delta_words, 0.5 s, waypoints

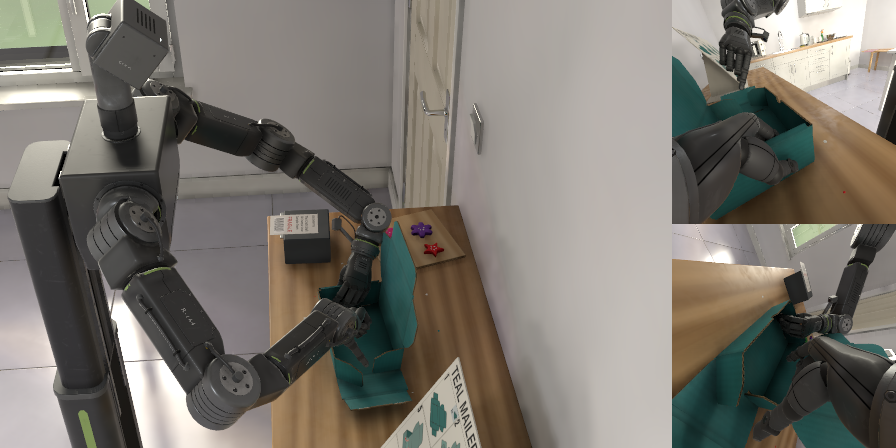R 24 1303 1316, 45 89 6, -14 0 99, 60, tips 13 -10 103, 13 89 104, 5 36 62, -9 33 55, -18 33 50. L -26 1370 1525, -49 86 -12, -6 10 99, 3, tips 14 -31 104, 17 -47 106, 3 -45 105, -10 -44 102, -23 -43 92. Base. Camera 1397, -1 60 80, 100 2 0

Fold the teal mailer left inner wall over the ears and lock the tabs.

R right 27 down 23 away 4 ccw 1 tipleft 2 close 18t500514501i500489501m500500500r500500500l500500500 L left 2 down 4 tipleft 2 close 3t504465480i499521490m501509496r501505498l500500499 B500500500
